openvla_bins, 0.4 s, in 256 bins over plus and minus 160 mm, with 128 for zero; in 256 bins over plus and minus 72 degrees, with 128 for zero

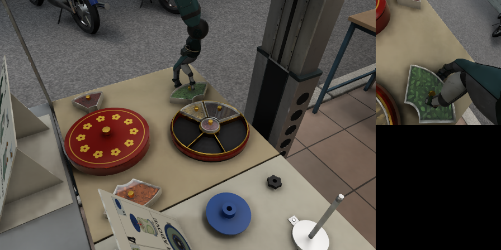R -7 -155 1105, 22 92 33, -69 -9 72, 57, tips 15 11 125, 24 84 126, 6 82 125. Base. Camera 701, 1 -71 -70

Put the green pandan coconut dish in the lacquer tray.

100 125 131 137 99 93 114 128 128 128 128 128 128 128 128 128 128 128 128
